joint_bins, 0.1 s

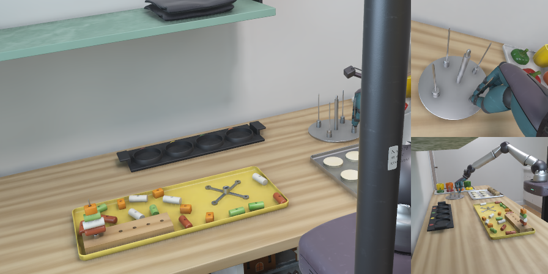R joints 54 61 37 68 -19 24 -1, 672 -306 863, 10 24 -97, 92 -38 0, 0, tips 15 39 125, 17 52 126, 7 44 65, -10 41 58, -22 41 52. Torso joints 637. Base. Camera -553 526 1498, 87 -26 -41, -32 -94 -9

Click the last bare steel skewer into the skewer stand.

128 129 128 127 128 128 128 0 128 128 128 128 128 128 128 128 128 128 129 127 128 128 128 128 128 128 128
